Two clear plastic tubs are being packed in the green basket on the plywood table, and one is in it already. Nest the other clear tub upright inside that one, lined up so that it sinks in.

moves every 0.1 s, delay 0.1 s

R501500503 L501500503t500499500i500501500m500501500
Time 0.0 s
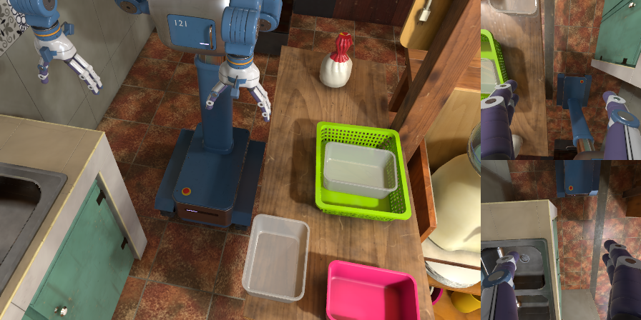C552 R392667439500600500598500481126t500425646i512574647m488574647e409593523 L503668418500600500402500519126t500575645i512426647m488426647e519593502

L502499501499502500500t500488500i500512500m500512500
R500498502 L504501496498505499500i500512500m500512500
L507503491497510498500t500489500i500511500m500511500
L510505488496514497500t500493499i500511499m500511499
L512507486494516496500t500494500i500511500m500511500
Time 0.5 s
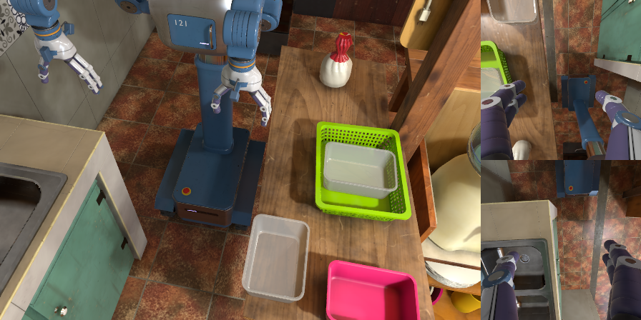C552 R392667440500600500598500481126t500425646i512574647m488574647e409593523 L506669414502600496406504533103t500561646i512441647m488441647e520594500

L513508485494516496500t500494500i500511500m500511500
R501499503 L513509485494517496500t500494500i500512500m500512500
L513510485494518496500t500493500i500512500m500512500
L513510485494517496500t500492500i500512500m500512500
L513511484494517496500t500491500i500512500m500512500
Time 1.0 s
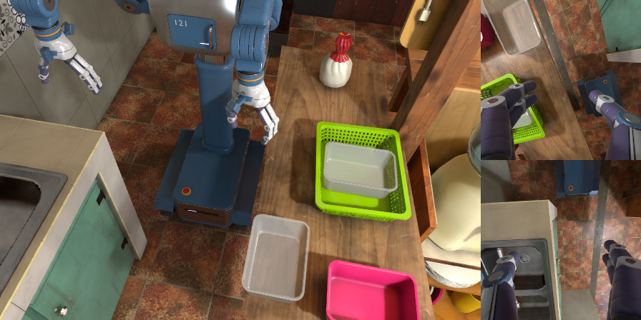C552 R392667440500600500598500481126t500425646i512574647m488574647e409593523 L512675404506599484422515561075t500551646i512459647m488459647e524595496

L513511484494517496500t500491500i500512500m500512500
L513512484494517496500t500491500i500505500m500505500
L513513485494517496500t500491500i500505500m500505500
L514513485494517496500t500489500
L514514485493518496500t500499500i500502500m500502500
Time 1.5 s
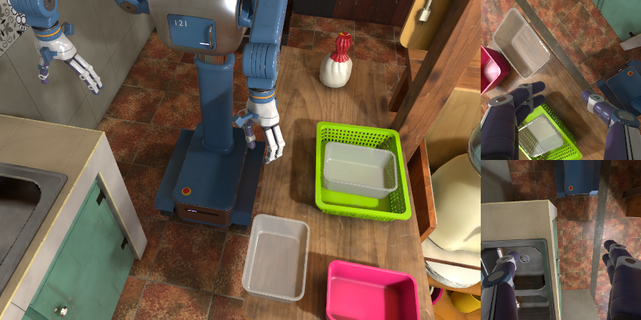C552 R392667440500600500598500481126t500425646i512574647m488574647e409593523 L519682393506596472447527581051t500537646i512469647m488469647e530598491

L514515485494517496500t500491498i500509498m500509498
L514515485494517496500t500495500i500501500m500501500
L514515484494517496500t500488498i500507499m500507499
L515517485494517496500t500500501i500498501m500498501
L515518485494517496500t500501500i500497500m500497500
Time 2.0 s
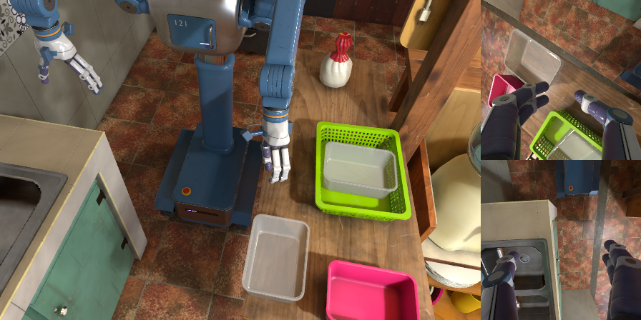C552 R392667440500600500598500481126t500425646i512574647m488574647e409593524 L526691383501592461478538590035t500527645i512475646m488475646e538604485

L515518486494517496500
L515519485494517496500
L515517486494516497500i500499500m500499500
L514516488495514497500
L511513492496511497500
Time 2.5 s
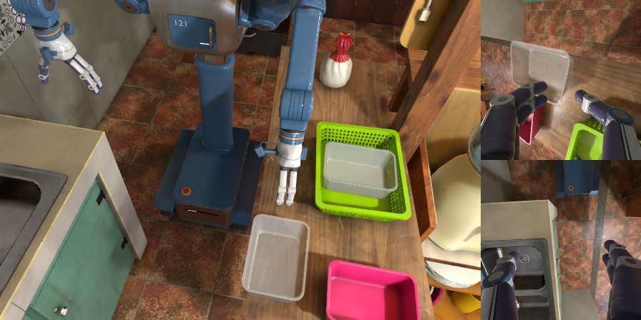C552 R392667440500600500598500481126t500425646i512574647m488574647e409593524 L533702374492588453509548587042t500530645i512471646m488471646e546612478

L507508496497507498500
L505503500498503499500
L503501503499501499500
L502499504
hold
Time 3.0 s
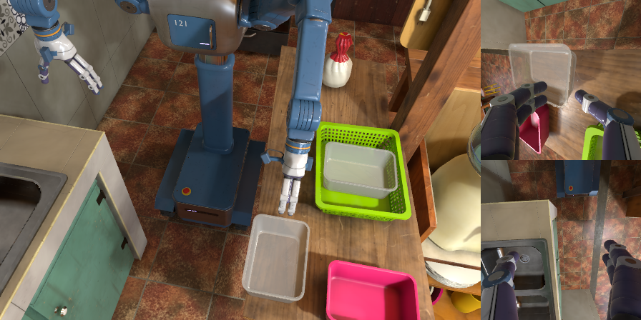C552 R392667440500600500598500481126t500425646i512574647m488574647e409593524 L534704371490587451517550585042t500530645i512471646m488471646e547614477

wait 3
L502498504
L502498505
hold
hold
L502500503
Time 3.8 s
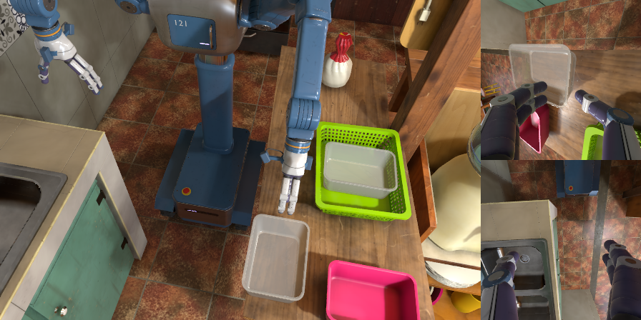C552 R392667440500600500598500481126t500425646i512574647m488574647e409593523 L534704372491587451517550585042t500530645i512471646m488471646e547614477

L501508500t500490500i500510500m500510500
L500517498t500493498i500505499m500505499
L500525496t500497500i500503500m500503500
L500529496t500496500i500504500m500504500
L501523498t500498501i500503501m500503501
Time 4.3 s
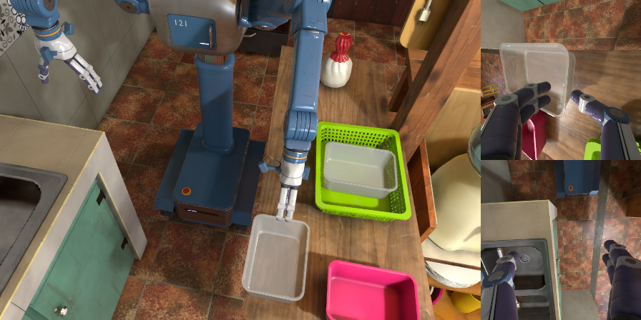C552 R392667440500600500598500481126t500425646i512574647m488574647e409593524 L533714369491587451517550585030t500524645i512477646m488477646e545620471

L501515500t500497501i500504501m500504501
L502507502t500493498i500506498m500506498
Lt500481493i500515495m500515495
Lt500500501i500501500m500501500
Li500496502m500496502
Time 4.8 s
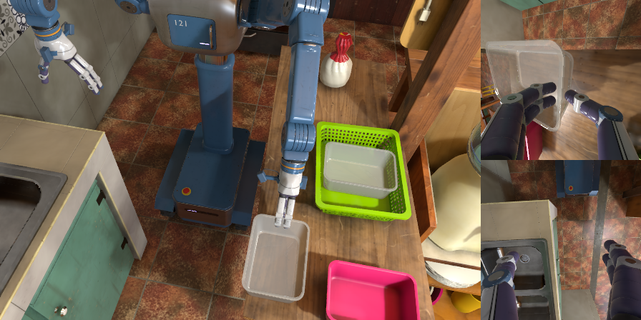C552 R392667440500600500598500481126t500425646i512574647m488574647e409593523 L533719368490587451517550585005t500510642i512488644m488488644e544622469

Lt500503504i500499503m500499503
hold
Lt500495500i500505500m500505500
Lt500494500i500506500m500506500
Lt500494500i500506500m500506500
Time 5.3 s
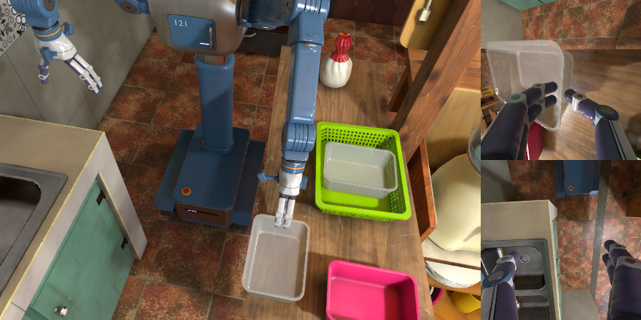C552 R392667440500600500598500481126t500425646i512574647m488574647e409593523 L533719368490587451517550585007t500513646i512488647m488488647e544622469

Lt500495500i500505500m500505500
L502497504t500499500i500506500m500506500
L502491504t500493497i500505498m500505498
L502482503499500500500t500481490i500514493m500514493
L502469503t500470481i500521488m500521488
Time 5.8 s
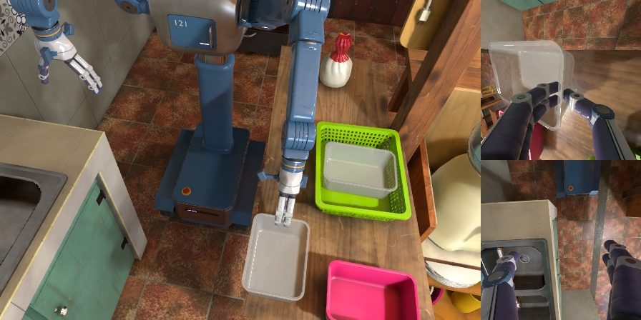C552 R392667439500600500598500481126t500425646i512574647m488574647e409593523 L533716368490586451517550585000t500509646i512492647m488492647e544621471

L503459504499499500500t500469479i500523486m500523486
L503458504t500470481i500525486m500525486
L502465504t500471482
L502475503t500472482
L502483503499500500500
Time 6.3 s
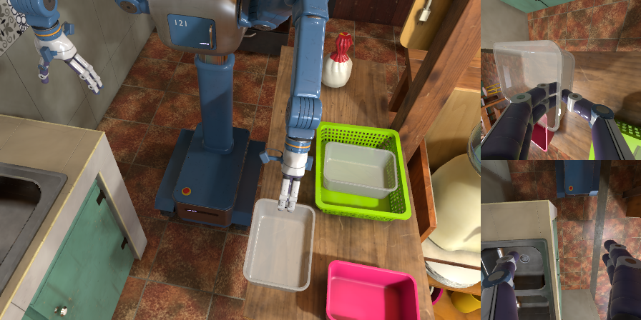C552 R392667440500600500598500481126t500425646i512574647m488574647e409593523 L533697368490586450516551584000t500507644i512493647m488493647e545613477

L502492503
hold
hold
L504497507500496500500
L507497512499492500500
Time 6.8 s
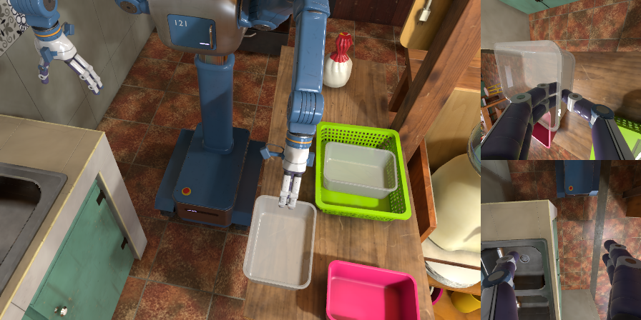C552 R392667439500600500598500481126t500425646i512574647m488574647e409593523 L533695368491586449515551585000t500507644i512493647m488493647e546612478

L511496517499488499500
L513496521500484499500
L515496523500482499500
L515496524499481499500
L515497524499481499500
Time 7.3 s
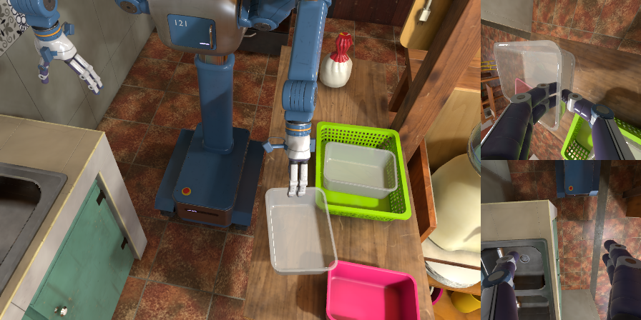C552 R392667440500600500598500481126t500425646i512574647m488574647e409593523 L540694378506585448491552585000t500507644i512493647m488493647e548606485

L515497523500481499500
L515498523500481499500
L514498523499481499500
L514498523499481499500
L515499522499482499500
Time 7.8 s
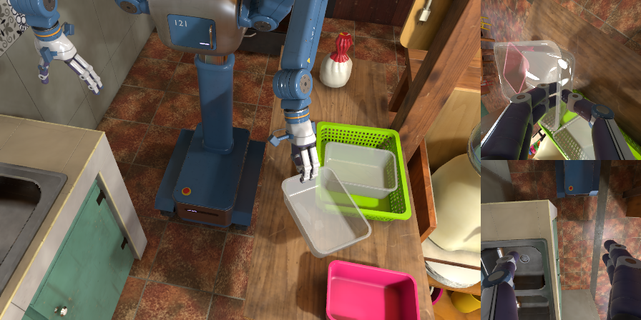C552 R392667440500600500598500481126t500425646i512574647m488574647e409593523 L547693388524584452463554576000t500507644i512493647m488493647e549603491

L515499522499481500500
L515500522500481500500
L515500523500481499500
L515500522500482499500
L515501522500482499500
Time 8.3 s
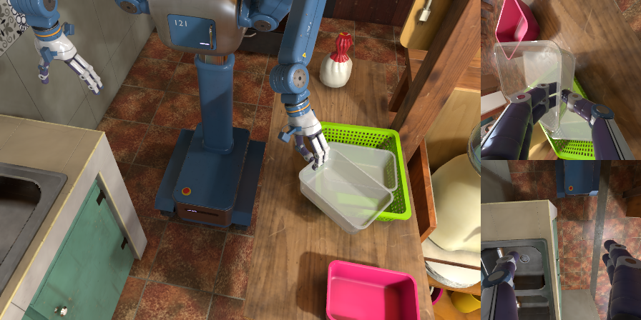C552 R392667440500600500598500481126t500425646i512574647m488574647e409593523 L555693399539584462440554559000t500507644i512493647m488493647e551601494

L515502522500481499500
L515502522500481499500
L515502522500482499500
L515502522499482499500t500473483i500525485m500525485
L516503522499482499500
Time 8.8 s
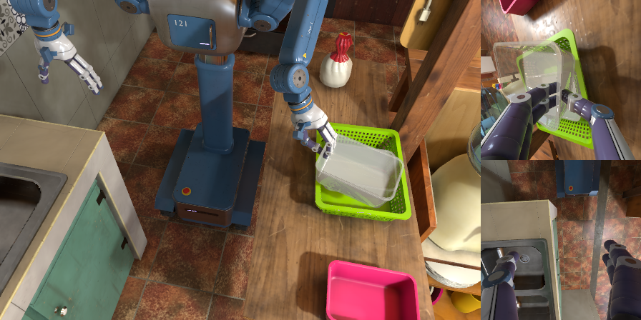C552 R392667439500600500598500481126t500425646i512574647m488574647e409593523 L562695409550583477424555535000t500507644i512493647m488493647e553602494

L515503520500483499500
L513502518500485499500
L509501514500489499500
L506500510500493499500
L504499506
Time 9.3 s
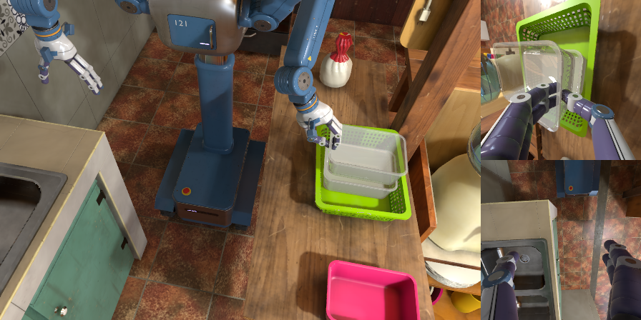C552 R392667440500600500598500481126t500425646i512574647m488574647e409593523 L567697416555583489418556516000t500507644i512493646m488493646e556604494

L503499504501499499500
hold
hold
hold
hold
L503498505
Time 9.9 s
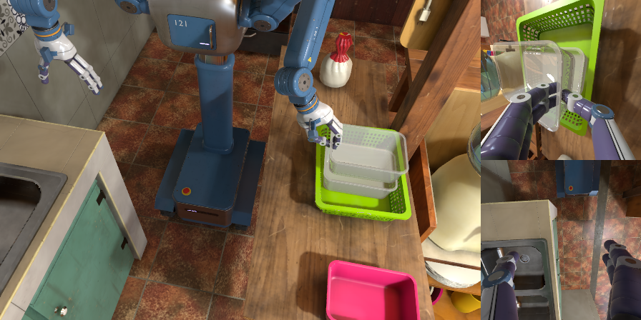C552 R392667440500600500598500481126t500425646i512574647m488574647e409593523 L568697417555583490419556516000t500507644i512493646m488493646e556604494

hold
hold
hold
L503505504498500499500
L502511505497501499500
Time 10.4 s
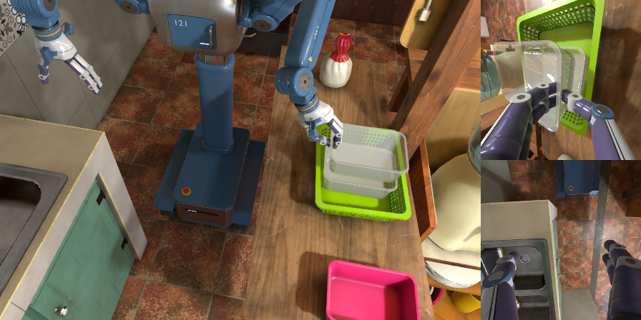C552 R392667440500600500598500481126t500425646i512574647m488574647e409593523 L568698417555583488419556515000t500507644i512493646m488493646e557604494

L502515505
L502516504
L502517504
L502516504
L502513503
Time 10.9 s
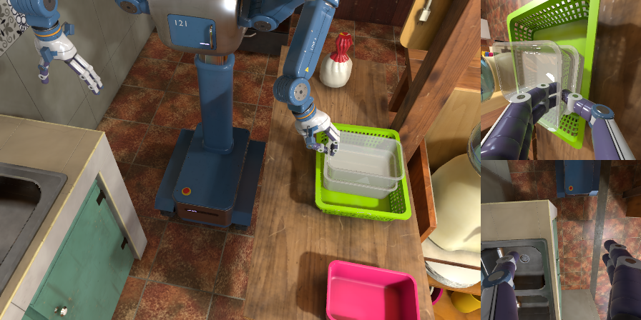C552 R392667439500600500598500481126t500425646i512574647m488574647e409593523 L568707417555582487419557516000t500507644i512493646m488493646e558607490

L503510504
L503507504
L502506504
hold
Lt500473484i500526485
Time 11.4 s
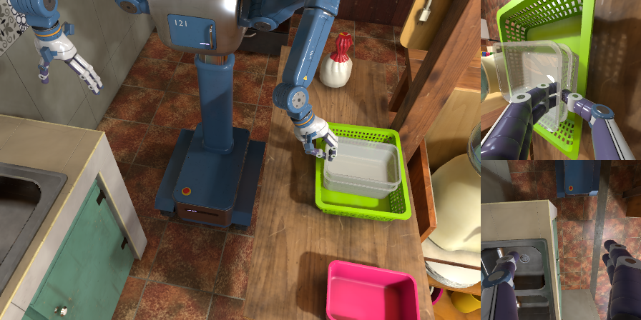C552 R392667440500600500598500481126t500425646i512574647m488574647e409593523 L568712417555582487419557515000t500507644i512493646m488493646e558609487

hold
hold
L503500503500500500500t500486493i500514493m500514493
Lt500500499i500501500m500501500
Lt500502500i500498500m500498500
Lt500504500i500496500m500496500
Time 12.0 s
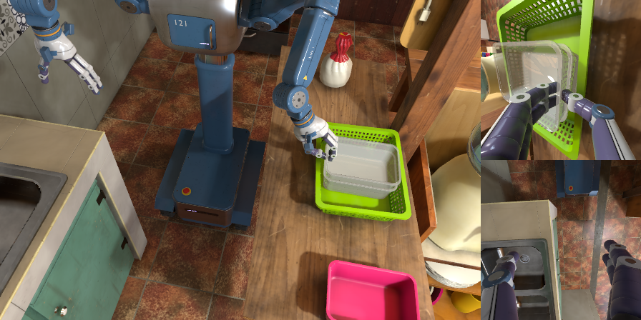C552 R392667440500600500598500481126t500425646i512574647m488574647e409593523 L568712417555582487419557516001t500509645i512491647m488491647e558609487

Lt500510500i500490499m500490499
Lt500513500i500489499m500489499
Lt500509501i500492500m500493500
Li500497500
L501494505t500505502
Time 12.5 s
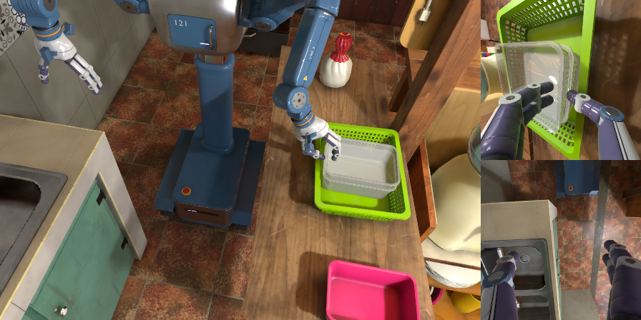C552 R392667440500600500598500481126t500425646i512574647m488574647e409593523 L568712417555582486419557516020t500518644i512481646m488481646e558609487

L499487505t500505502
L497475504t500503501
L494462505t500499500
L493456506
L493460506
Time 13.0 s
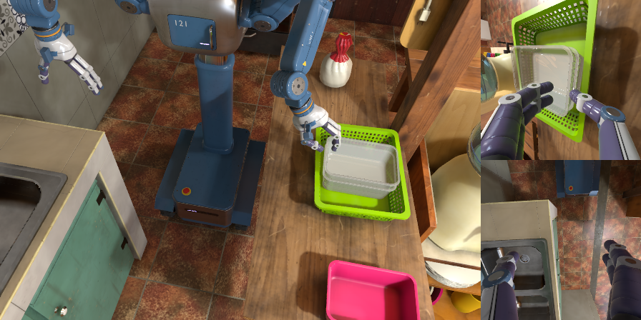C552 R392667440500600500598500481126t500425646i512574647m488574647e409593523 L565697418555582486419557516023t500521646i512481646m488481647e555602495

L495468504
L498478503
L500488503
L501495503500499500500
L502498503
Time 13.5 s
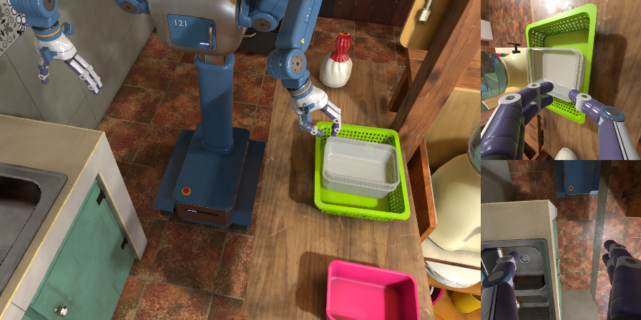C552 R392667439500600500598500481126t500425646i512574647m488574647e409593523 L562687418555582487419557515023t500520646i512481646m488481647e551598500

hold
hold
hold
hold
hold
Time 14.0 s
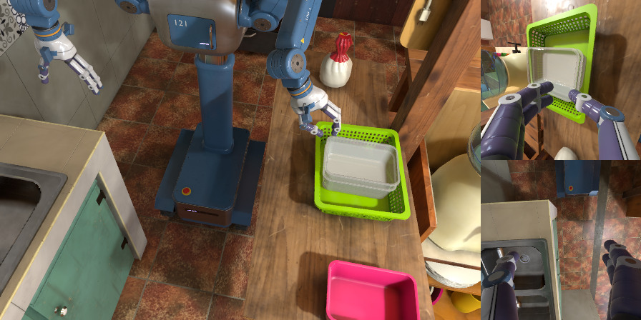C552 R392667440500600500598500481126t500425646i512574647m488574647e409593523 L563687418555582487419557515023t500520646i512481646m488481647e551598500

hold
hold
hold
hold
hold
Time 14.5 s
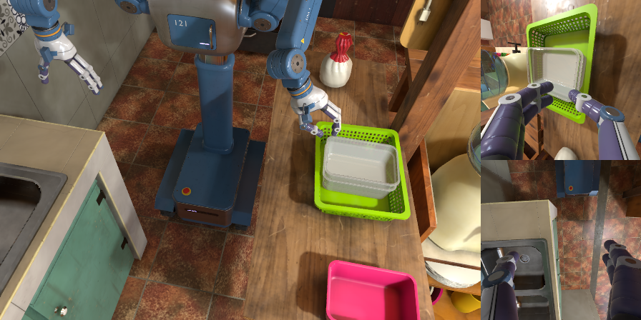C552 R392667440500600500598500481126t500425646i512574647m488574647e409593523 L563687418555582487419557515023t500520646i512481646m488481647e551598500

done
